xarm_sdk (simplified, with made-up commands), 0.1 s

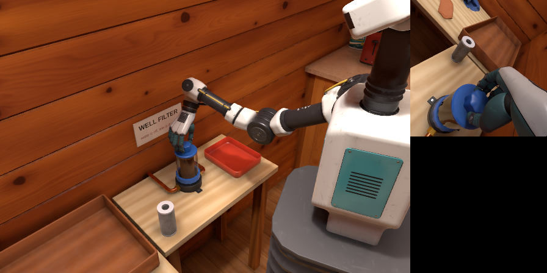R 573 -249 201, 1 0 -100, 16 99 0, 38, tips 15 21 124, 21 73 126, 3 73 126, -13 65 122, -28 68 109. Base. Camera 59 612 956, 36 -73 -58, -91 -42 -4
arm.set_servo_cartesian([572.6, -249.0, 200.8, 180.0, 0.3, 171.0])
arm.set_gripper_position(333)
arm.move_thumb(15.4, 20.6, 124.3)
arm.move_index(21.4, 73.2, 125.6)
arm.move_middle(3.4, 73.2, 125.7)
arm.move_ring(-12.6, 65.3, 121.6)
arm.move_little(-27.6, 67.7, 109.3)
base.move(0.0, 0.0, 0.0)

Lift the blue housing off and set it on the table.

arm.set_servo_cartesian([572.6, -249.4, 202.6, 179.9, 0.3, 186.0])
arm.set_gripper_position(201)
arm.move_thumb(16.6, 48.6, 116.3)
arm.move_index(20.4, 55.2, 121.6)
arm.move_middle(4.2, 61.9, 122.4)
arm.move_ring(-12.6, 65.2, 121.7)
arm.move_little(-27.5, 67.6, 109.3)
